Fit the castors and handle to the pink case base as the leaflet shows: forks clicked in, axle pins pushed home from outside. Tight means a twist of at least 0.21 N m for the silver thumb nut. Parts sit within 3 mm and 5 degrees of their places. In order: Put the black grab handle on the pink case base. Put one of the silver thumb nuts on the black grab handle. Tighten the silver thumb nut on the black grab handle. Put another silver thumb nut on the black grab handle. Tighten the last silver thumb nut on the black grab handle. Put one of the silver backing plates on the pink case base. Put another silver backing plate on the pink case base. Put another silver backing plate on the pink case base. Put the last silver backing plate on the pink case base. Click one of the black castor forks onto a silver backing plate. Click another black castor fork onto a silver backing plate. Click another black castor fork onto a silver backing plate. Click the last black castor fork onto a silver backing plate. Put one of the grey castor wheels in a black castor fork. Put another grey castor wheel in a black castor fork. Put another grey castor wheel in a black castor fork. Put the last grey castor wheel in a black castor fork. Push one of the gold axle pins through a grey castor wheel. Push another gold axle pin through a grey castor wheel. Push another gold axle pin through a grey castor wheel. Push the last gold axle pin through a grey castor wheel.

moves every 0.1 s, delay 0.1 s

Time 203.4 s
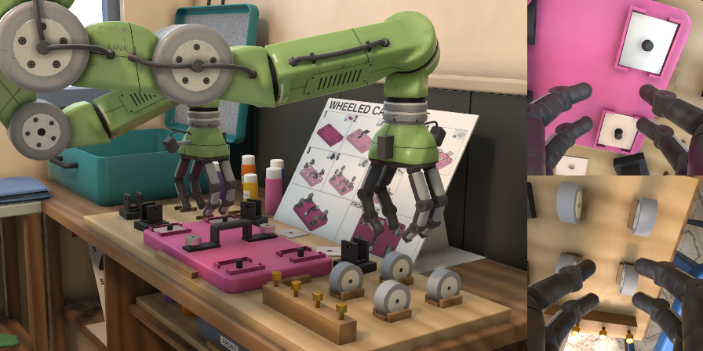C510 R548564507500600500570500429035t518475647i518525647m482524646r482476646e476506480 L472575588499600499429500570043t519529646i518471647m482471647r482530647e406535559

L519499506500551499500
L518499506500550499500
L518500505500550499500
L518500505500550499500
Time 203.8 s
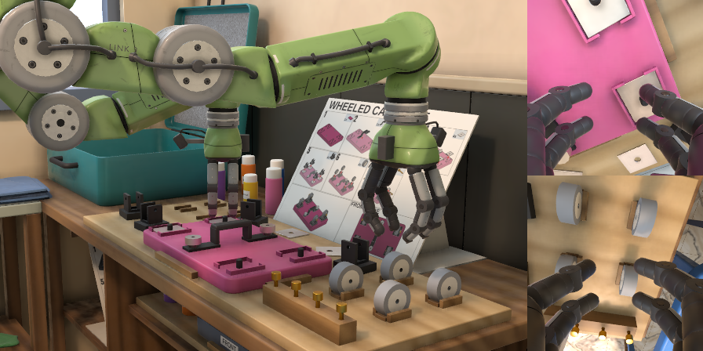C510 R549564507500600500570500429035t518475647i518525647m482524646r482476646e476506480 L480576591499600499494501600043t519529646i518471647m482471647r482530647e413532561

L519500506500550499500
L519499506500550499500
L518499506500550499500
L518499505500551498500
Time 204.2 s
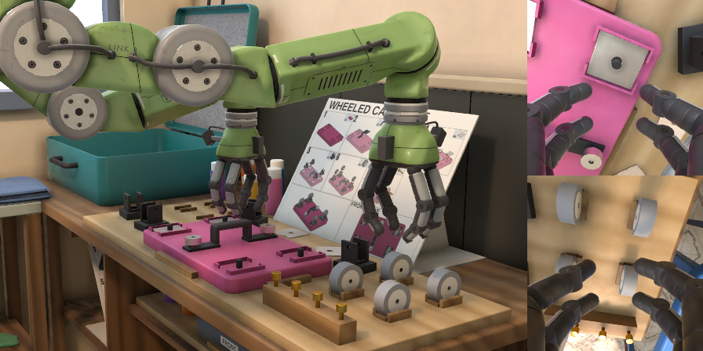C510 R549564507500600500570500429035t518475647i518525647m482524646r482476646e476506480 L489576594499600499568501573043t519529646i518471647m482471647r482530647e420527564

L518500505500551498500
L518500505500550499500
L518500506500550499500
L519499506500550499500
